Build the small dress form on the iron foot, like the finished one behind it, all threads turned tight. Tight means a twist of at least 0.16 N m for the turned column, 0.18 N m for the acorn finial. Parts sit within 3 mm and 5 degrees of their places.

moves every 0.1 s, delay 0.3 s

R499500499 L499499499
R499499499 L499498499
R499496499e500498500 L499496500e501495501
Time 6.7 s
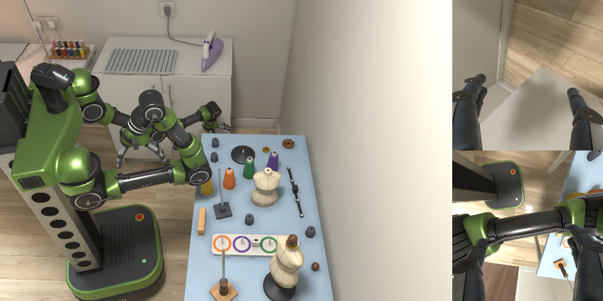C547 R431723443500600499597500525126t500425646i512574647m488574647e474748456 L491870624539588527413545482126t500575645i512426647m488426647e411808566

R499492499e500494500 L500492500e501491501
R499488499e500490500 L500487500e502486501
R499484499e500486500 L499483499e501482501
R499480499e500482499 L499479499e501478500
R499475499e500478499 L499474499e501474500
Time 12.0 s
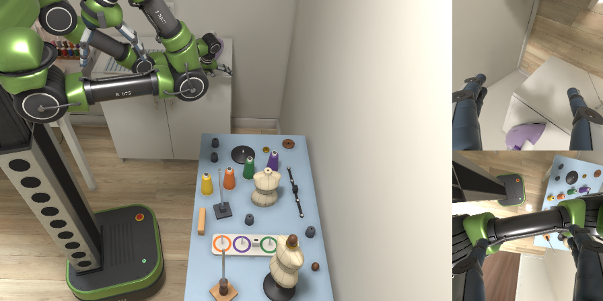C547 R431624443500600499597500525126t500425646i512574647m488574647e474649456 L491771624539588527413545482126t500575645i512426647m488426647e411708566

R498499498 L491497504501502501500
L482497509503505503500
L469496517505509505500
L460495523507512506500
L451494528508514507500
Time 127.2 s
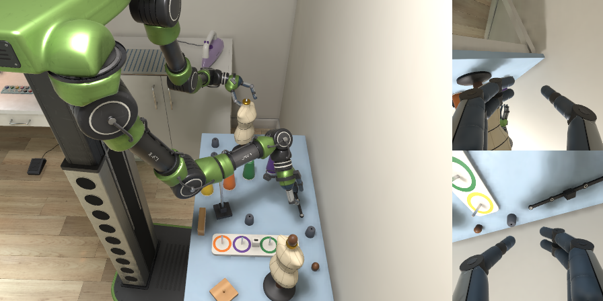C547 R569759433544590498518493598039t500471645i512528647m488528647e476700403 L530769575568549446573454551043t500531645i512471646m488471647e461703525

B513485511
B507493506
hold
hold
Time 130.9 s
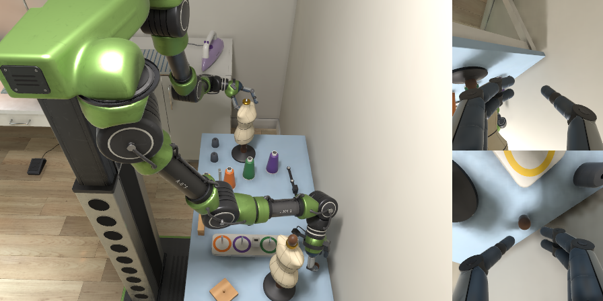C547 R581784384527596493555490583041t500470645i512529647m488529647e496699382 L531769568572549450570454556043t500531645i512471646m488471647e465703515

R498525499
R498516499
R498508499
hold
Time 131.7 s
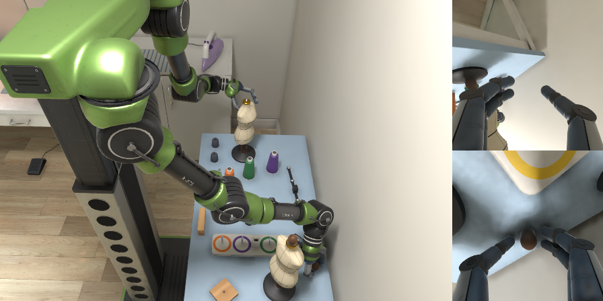C547 R580795384528596493556490583039t500471645i512528647m488528647e502695384 L531769568572549450570454556043t500531645i512471646m488471647e465703515

Rt500505499i500495499m500496499
Rt500511496i500491497m500491497
Rt500516494i500486496m500486496
Ri500487495
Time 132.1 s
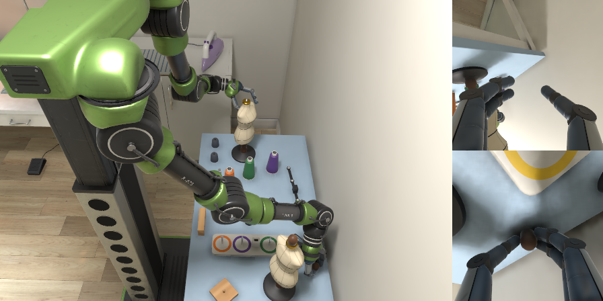C547 R580795384527596493556490583022t500480645i512519647m488520647e502695384 L531769568572549450570454556043t500531645i512471646m488471647e465703515

R499498499t500513495i500486495m500491497
R499490499
R499481499
R499474499
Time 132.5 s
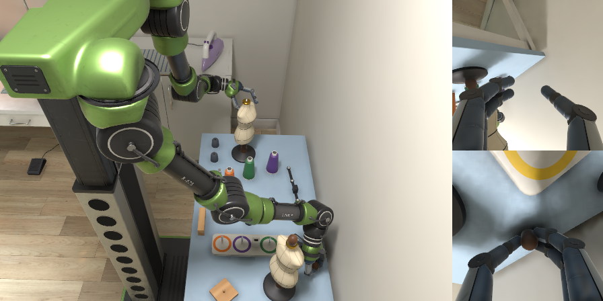C547 R580795384527596493556490583015t500483644i512517646m488515646e502695384 L531769568572549450570454556043t500531645i512471646m488471647e465703515

R499472499
R499477499
R499484500
R499491500
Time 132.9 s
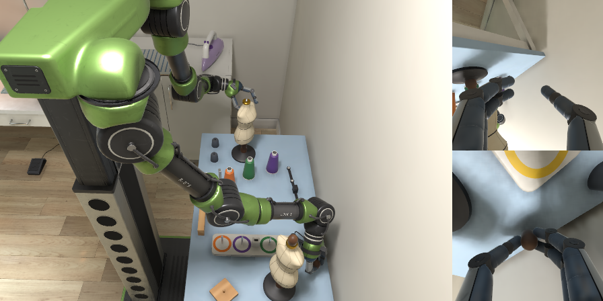C547 R580789384527596494555490583015t500483644i512517646m488515646e499697383 L531769568572549450570454556043t500531645i512471646m488471647e465703515

hold
hold
R499499499
hold
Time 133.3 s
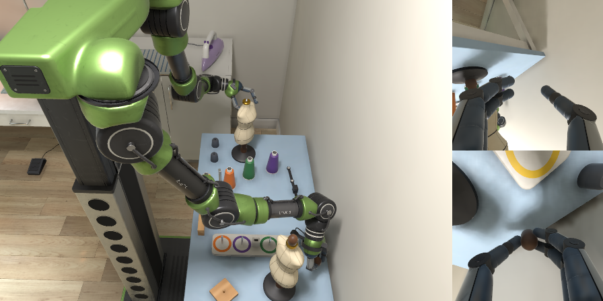C547 R580784384528596494555490583015t500483644i512517646m488515646e496699382 L531769568572549450570454556043t500531645i512471646m488471647e465703515

hold
R499497499 L499496499
R499490499e502490500 L499490499e500491501
R499481499e502481500 L499481499e500481501
R499473499e502472500 L499473499e500473501
R499471499e503469501 L499470499e500470501
R499474499e503471501 L499473499e501472502
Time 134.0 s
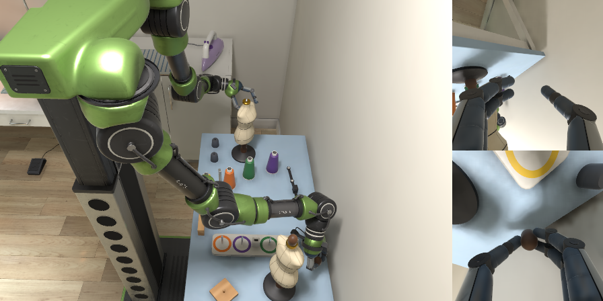C547 R580784384527596493555490583015t500483644i512517646m488515646e496699382 L531768568572549450570454556043t500531645i512471646m488471647e465703515

R499481499e503479501 L499481499e501480502
hold
hold
hold
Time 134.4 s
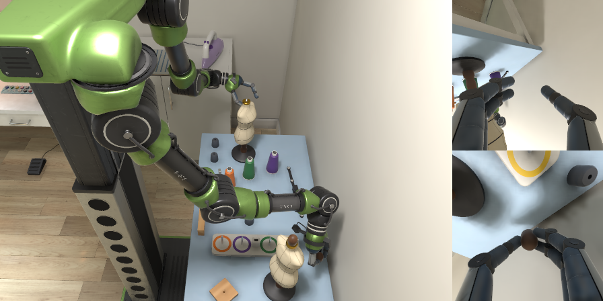C547 R580774384527596493555490583015t500483644i512517646m488515646e496688382 L531759568572549450570454556043t500531645i512471646m488471647e465692515

R499499499
hold
hold
R498492507500495502500t500515494i500484494m500490496 L495505494499500502500i500499500
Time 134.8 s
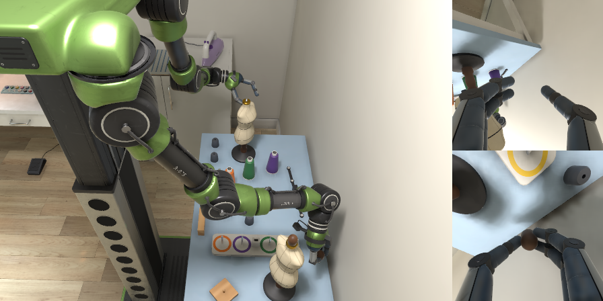C547 R580773384527596493555490583015t500483644i512517646m488515646e496687382 L531758569572549450570454556043t500531645i512471646m488471647e465691515

R498485516499489503500t500518492i500482493m500487495 L491513489498501504500
R497474529498481505500 L484523481497502507500
R495466539498474506500t500518492 L479531474496503509500
R492459547498469507500i500482492 L476536465494503511500
R490457552499466508500 L475538458493504511500
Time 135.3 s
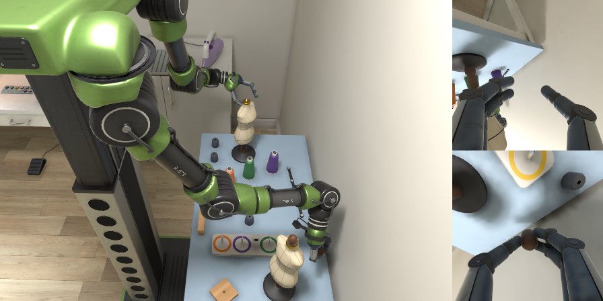C547 R580770388525597495548492587014t500484644i512517646m488515646e495688383 L529761566570550449571458556043t500531645i512470646m488471647e464692515

R488456555499465507500 L476536451491503510500
R487456557500464507500 L478534446489503508500
R485457558501464506500 L481530443487502507500
R483458558501464506500 L483527441486501505500
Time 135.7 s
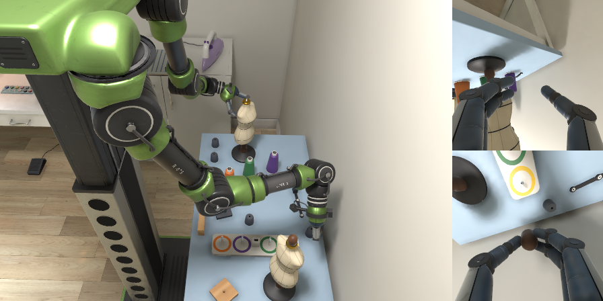C547 R577757404519598501516496599014t500484644i512517646m488514646e491689387 L522773554562554443577470556043t500531645i512470646m488471647e463693510

R482459558501464505500 L486523445487500504500
R480460559502463505500 L490519450489499503500
R479461559502462504500 L499515458
R478462559502462504500 L508510465496500501500
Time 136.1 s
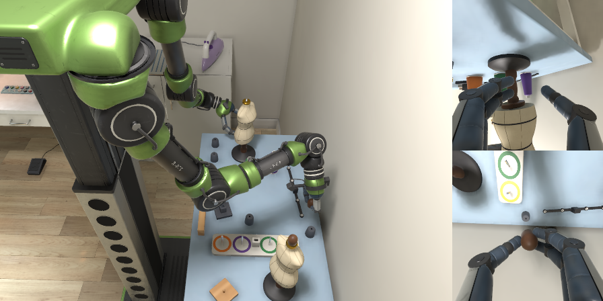C547 R573745420512599507482496598014t500484644i512517646m488514645e488689390 L517781539558550435580482558043t500531645i512470646m488471647e462694506

R477463559502462503500 L515507471
R476464559502461503500 L516505476t500496500i500503500m500505499
R475466560503461502500 L512503484t500488500i500511500m500513499
R474468559503461502500 L506502491t500488500i500511500m500512500
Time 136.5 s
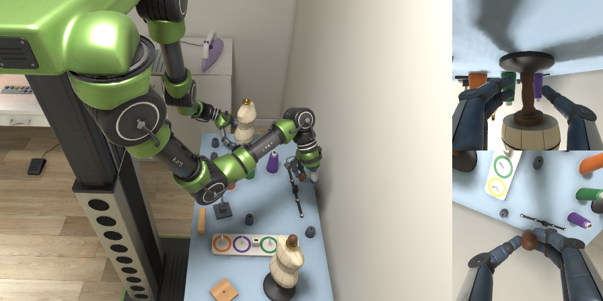C547 R566732441502599511441492580014t500484644i512517646m488514645e486689396 L517786525557545432580488559043t500531645i512470646m488471647e461696498

R473470558503461502500 Lt500489500i500511500m500510500
R472471558502461501500 Lt500501500i500504500m500505500
R471472558503461501500 Lt500495498i500503499m500503499
R471474558503461500500 Lt500484493i500511496m500509496
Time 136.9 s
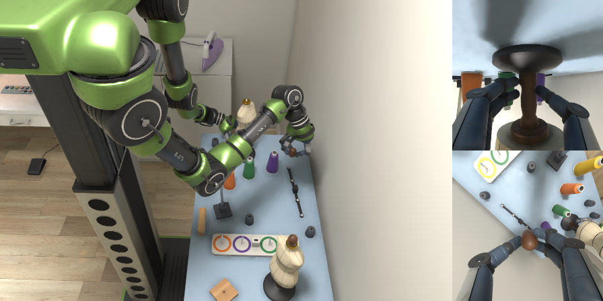C547 R558722460495599513413489548014t500484644i512517646m488514645e486687402 L521787521557545432580488559022t500520646i512479647m488483647e462696496

R470476557503461500500 L500499498t500474488i500518493m500516493
R469479557503461500500 Lt500473487i500520492m500518492
R467481558503461500500
R466483558504461500500 Li500521492
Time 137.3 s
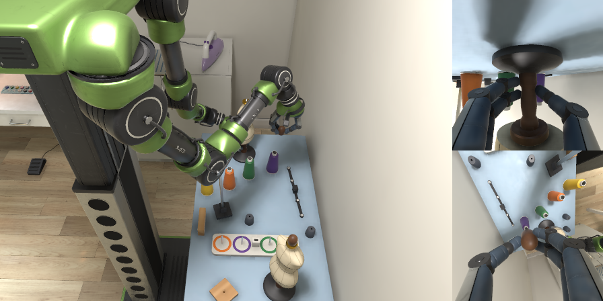C547 R550715476489599512402488513014t500484644i512517646m488514645e486685408 L521787521557545432580489559020t500519645i512480646m488485646e462696496

R465486559504461500500
R464488558505461500500
R463493557505462500500
R464496553505465500500
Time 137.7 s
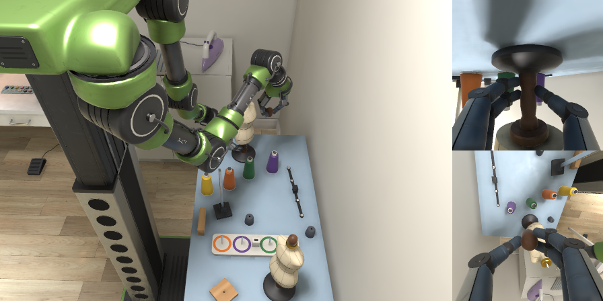C547 R540709494485598509405488471014t500484644i512517646m488514645e485681415 L521787521557545432580489559019t500519644i512480646m488485646e462696496

R469499544505471501500
R475500533504478501500
R483501521503486501500
R489500512502492500500
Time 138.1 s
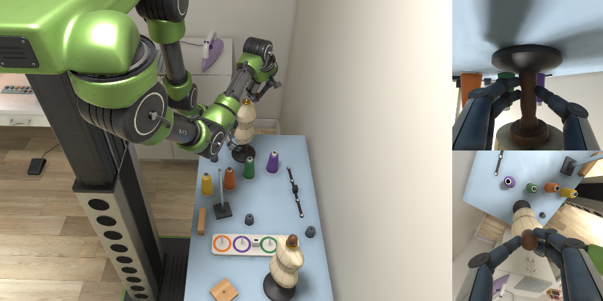C547 R527707514481598506427490433014t500484644i512517646m488514645e485675425 L521787521557545432580489559019t500519644i512480646m488485646e462696495

R494500505501496500500
R497499501501498500500
hold
R499499499
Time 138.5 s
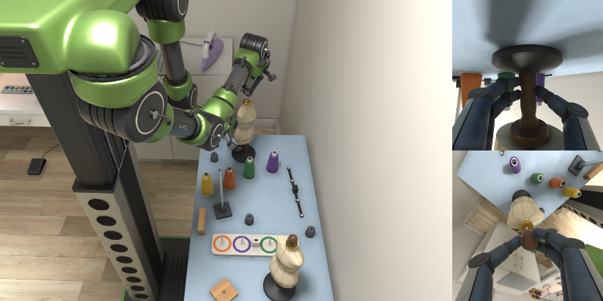C547 R523707520480598506436491424014t500484644i512517646m488514645e484673428 L521787521557545432580489559019t500519644i512480646m488485646e462696495

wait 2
R499493499i500481492
R498486499
R498480499
R498478498499500499500
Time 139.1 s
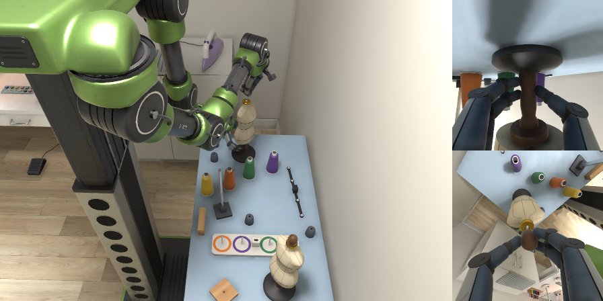C547 R523708520480598506437492423014t500484644i512517646m488514645e485673428 L521787521557545432580489559019t500519644i512480646m488485646e462696495

R499477499
R499477499
R499477499
R498478498
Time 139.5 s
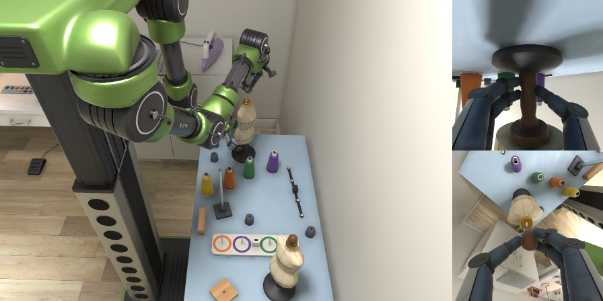C547 R523703520480598506436492423014t500484644i512517646m488514645e485672429 L521787521557545432580489559019t500519644i512480646m488485646e462696495

R498477499
R498477499
R499477499499500499500
R499478499
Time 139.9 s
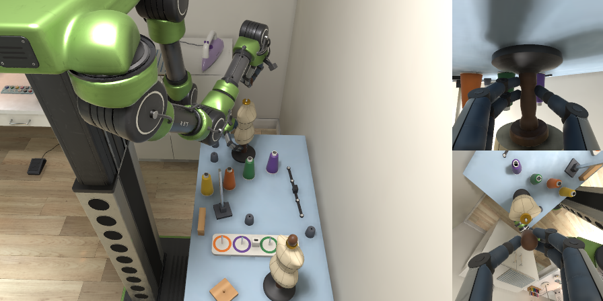C547 R523696520480598506436492423014t500484644i512517646m488514645e486670431 L521787521557545432580489559019t500519644i512480646m488485646e462696495

R499477499
R498477499
R498477499
R498478498
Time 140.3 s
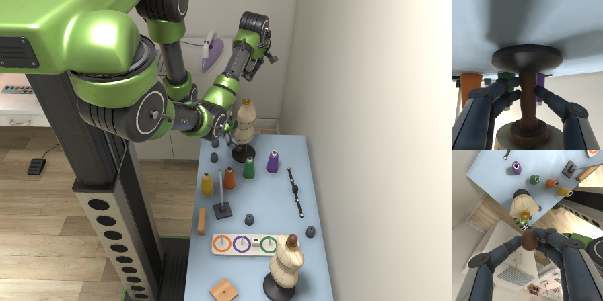C547 R523690520481598505436491423014t500484644i512517646m488514645e486668433 L521787521557545432580489559019t500519644i512480646m488485646e462696495

R499477499
R499477498
R499477499499500499500
R498478499
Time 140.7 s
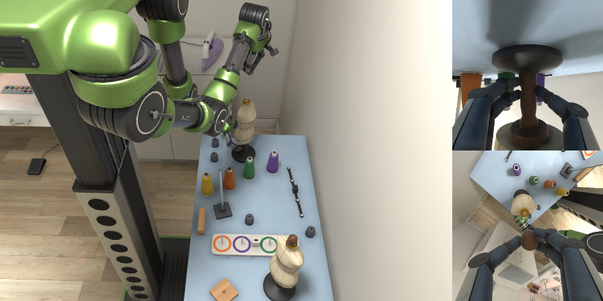C547 R523682520481598505436491423014t500484644i512517646m488514645e488665435 L521787521557545432580489559019t500519644i512480646m488485646e462696495

R498477499
R498478498
R498477498
R499477499 Li500522491
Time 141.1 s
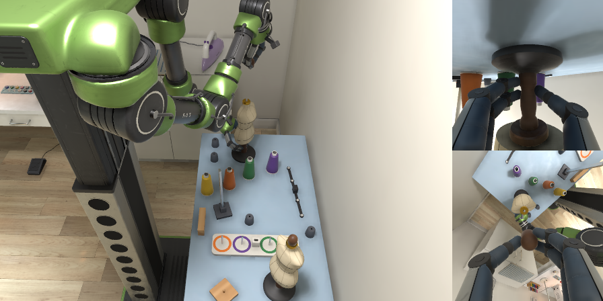C547 R523676520482598504436491423014t500484644i512517646m488514645e488663437 L521787521557545432580489559019t500519644i512480646m488485646e462696495

R499477499
R499478499500500499500
R498477499
R498478498499500499500
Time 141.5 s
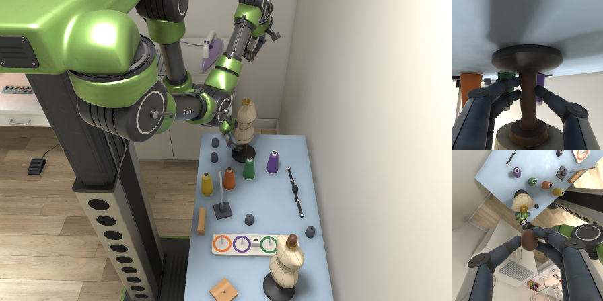C547 R523668520482598504436491423014t500484644i512517646m488514645e490659440 L521787521557545432580489559019t500519644i512481646m488485646e462696495

R498477499
R498477498
R498477499
R499477498
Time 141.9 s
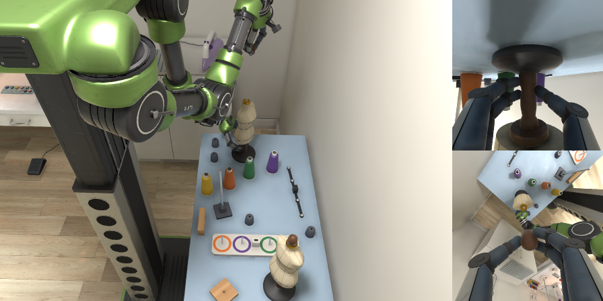C547 R523662520483598503436492423014t500484644i512517646m488514645e490656442 L521787521557545432580489559019t500519644i512481646m488485646e462696495

R499477499500500499500
R499478498
R498477499
R498478498
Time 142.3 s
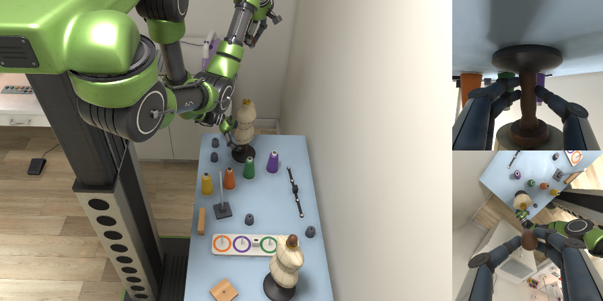C547 R523655520483599503436491423014t500484644i512517646m488514645e491652445 L521787521557545432580489559019t500519644i512481646m488485646e462696495

R498477499499500499500
R498477499
R498478499
R499477499
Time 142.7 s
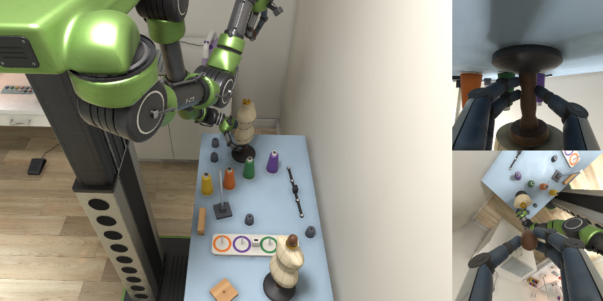C547 R523649520484599503436492423014t500484644i512517646m488514645e492649446 L521787521557545432580489559019t500519644i512481646m488485646e462696495

R499478498
R499477498
R498478498
R498478498499500499500
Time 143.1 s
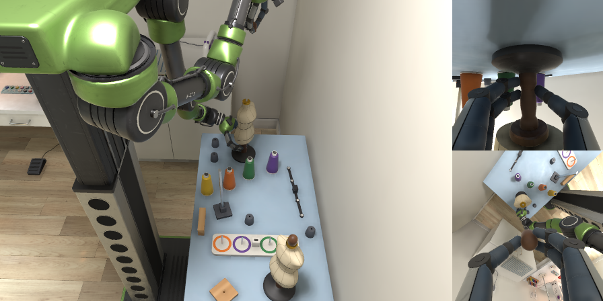C547 R523641521485599502436491424014t500484644i512517646m488514645e493643449 L521787521557545432580489559019t500519644i512481646m488485646e462696495

R498483498
hold
R498497499
R498502499
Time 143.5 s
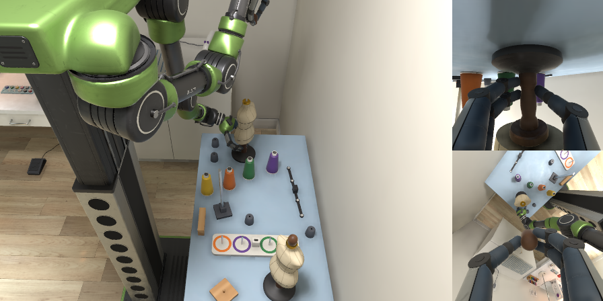C547 R523635521485599502436491424014t500484644i512517646m488514645e494639450 L521787521557545432580489559019t500519644i512481646m488485646e462696495

R498506499
R498507498 Lt500475489
R498507498
R499506498
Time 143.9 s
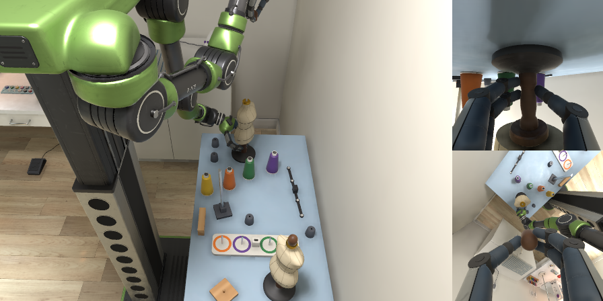C547 R523633521485599501436491424014t500484644i512517646m488514645e494638451 L521787521557545432580489559019t500519644i512481646m488485646e462696495

R499505498
R499504498
R498503498
hold
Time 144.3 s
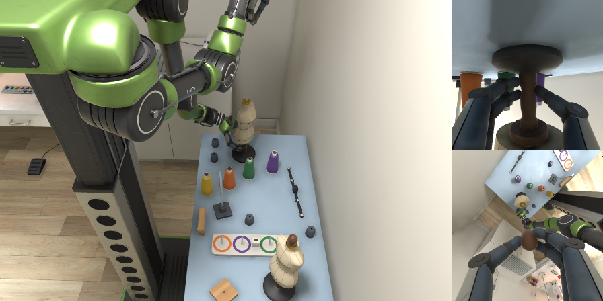C547 R523636521485599501436491424014t500484644i512517646m488514645e493640450 L521787521557545432580489559019t500519645i512481646m488485646e462696495

hold
Rt500517493i500480491
hold
hold
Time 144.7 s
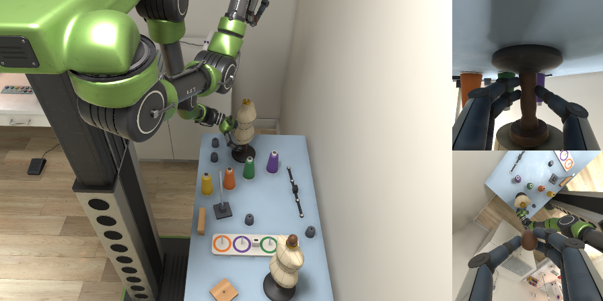C547 R523637521485599501436491424014t500484644i512517646m488514645e493640450 L521787521557545432580489559019t500519645i512481646m488485646e462696495

hold
hold
R498499497
hold
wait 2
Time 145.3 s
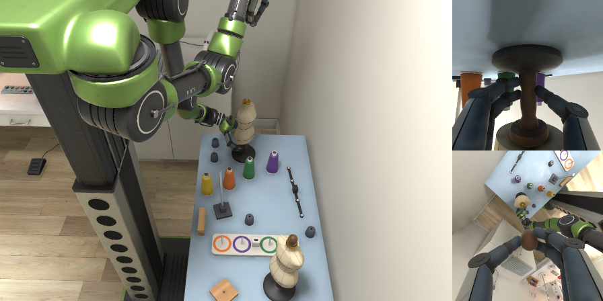C547 R523637521485599501436491424014t500484644i512516646m488514645e493640450 L521787521557545432580489559019t500519645i512481646m488485646e462696495

hold
R498508498
R498519499
R498534499
R498546499 Li500522490m500517493
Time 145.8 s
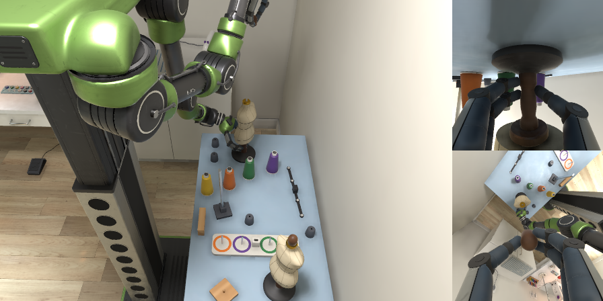C547 R523638520485599501436491424014t500484644i512516646m488514645e493641450 L521787521557545432580489559019t500519645i512481646m488485646e462696495

R497556499
R497563499
R496566499
R496568499
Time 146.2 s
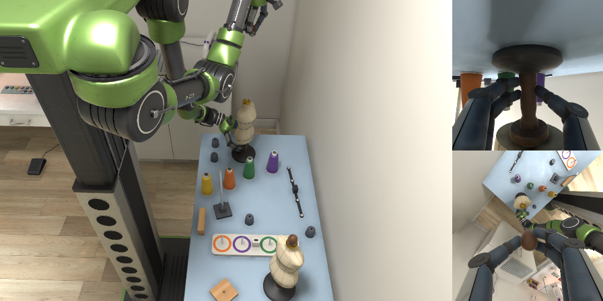C547 R523648520485599501436491424014t500484644i512516646m488514645e492646448 L521787521557545432580489559019t500519645i512481646m488485646e462696495

R496568499
R497568499
R497568499
R497568499
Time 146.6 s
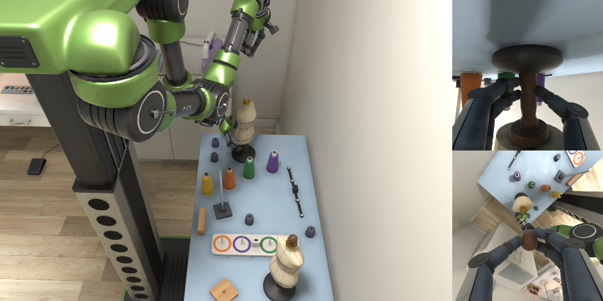C547 R522669521485599501436491424014t500484644i512516646m488514645e489657442 L521787521557545432580489559019t500519645i512481646m488485646e462696495

R497565499
R497560499
R497549498
R497537498
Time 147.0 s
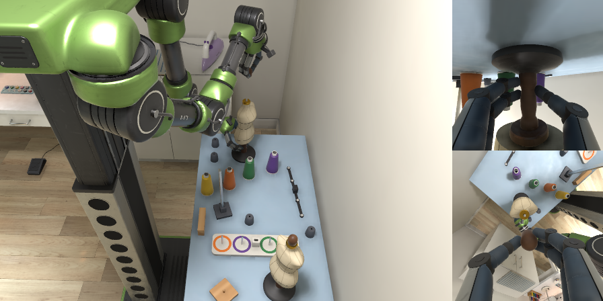C547 R522690521485599500436491424014t500484644i512516646m488514645e485666436 L521787521557545432580489559019t500519645i512481646m488485646e462696495

R498524498
R498514499
hold
hold
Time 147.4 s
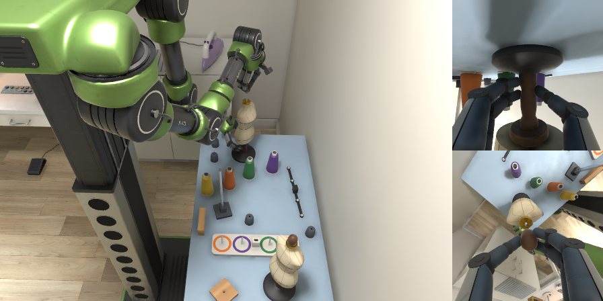C547 R521706521485599501436491424014t500484644i512516646m488514645e483671431 L521787521557545432580489559019t500519645i512481646m488485646e462696495

hold
hold
R499505498
R499510498
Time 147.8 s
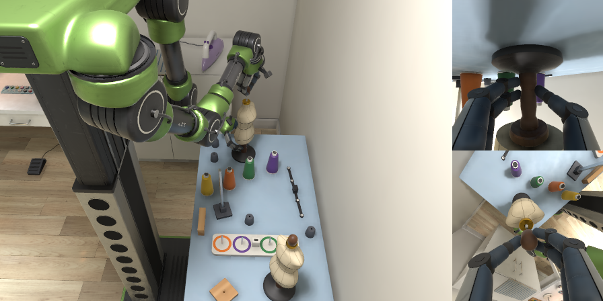C547 R521708521485599501436491424014t500484644i512516646m488514645e483672431 L521787521557545432580489559019t500519645i512481646m488485646e462696495

R499516498
R499517498
R499516499
R499514498
R499511499
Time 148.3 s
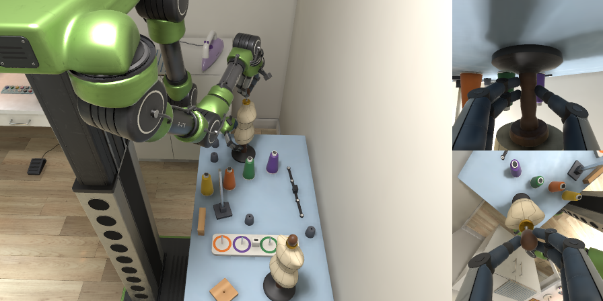C547 R521712521485599501436491424014t500484644i512516646m488514645e482673430 L521787521557545432580489559019t500519645i512481646m488485646e462696495

R499507498
hold
hold
hold
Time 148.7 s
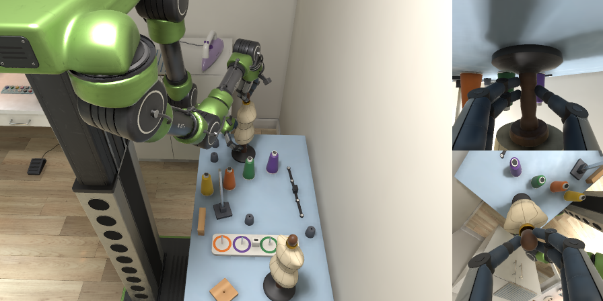C547 R521716521485599501436491424014t500484644i512516646m488514645e482673429 L521787521557545432580489559019t500519645i512481646m488485646e462696495

R499502499500502500500
R499502499500507500500
R499502498500518500500
R498502497500531500500t500516494
R498502497500542500500
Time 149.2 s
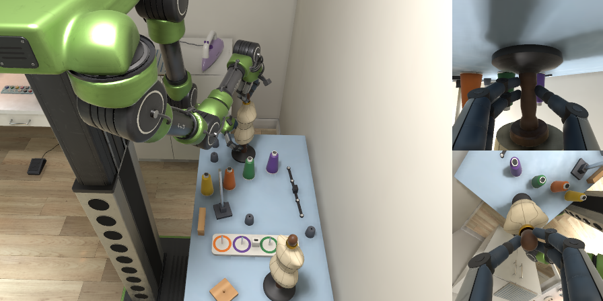C547 R521716521485599501435491424014t500484644i512516646m488514645e482673429 L521787521557545432580489559019t500519645i512481646m488485646e462696496

R498502496500549499500
R498502497500552499500
R498502497500554499500
R497502497500555499500
